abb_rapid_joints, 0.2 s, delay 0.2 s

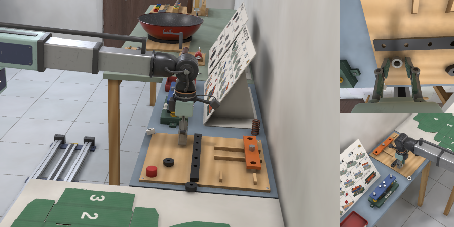R joints -2 86 135 135 0 -86 3, 778 28 826, 0 0 -100, -1 -100 0, 40. Torso joints 609. Camera 813 -1337 1487, -5 92 -39, 100 7 4
MoveAbsJ [-2.1,86.4,134.9,134.9,0.1,-86.3,2.8], vmax, fine, tool0;
g_MoveTo 39.6;
Set_torso [609.4];

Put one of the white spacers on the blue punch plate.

MoveAbsJ [-2.1,86.3,134.9,134.9,0.1,-86.2,2.8], vmax, fine, tool0;
g_MoveTo 14.6;
